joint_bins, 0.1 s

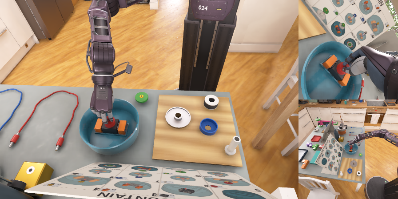R joints 83 46 -93 75 71 -44 15, 642 -236 938, 8 -10 -99, 94 35 4, 3, tips 13 31 104, 20 45 105, 5 48 106, -9 36 47, -18 35 43. Torso joints 671. Base. Camera 922 28 1433, -60 -25 -76, -32 95 -6

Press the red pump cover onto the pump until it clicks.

128 127 129 124 134 126 123 0 128 128 128 128 128 128 128 128 128 128 128 128 128 128 128 128 128 128 128
